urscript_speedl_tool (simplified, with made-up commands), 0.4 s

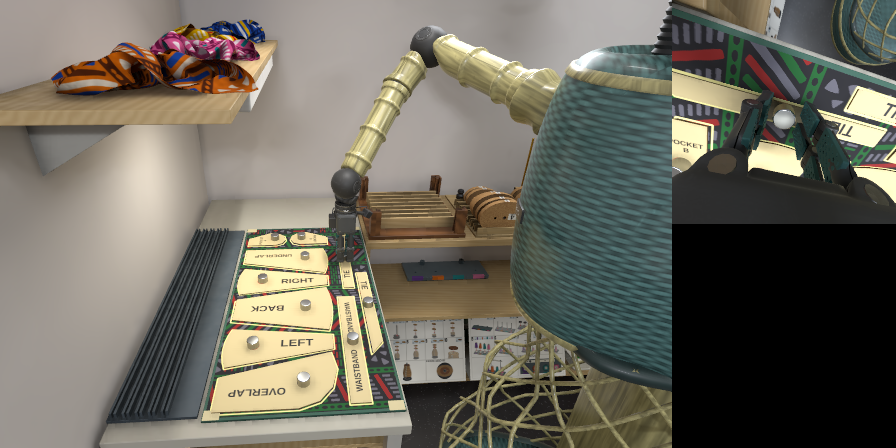R 34 680 1083, 0 100 -1, 7 -1 -100, 39. Base. Camera 1490, 1 47 88, 100 -1 0

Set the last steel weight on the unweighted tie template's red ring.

speedl(in_tool([-0.001, 0.002, -0.039, 0.00, 0.00, 0.00]), a=5)
rq_move(166)
set_base([0.000, 0.000, 0.000])
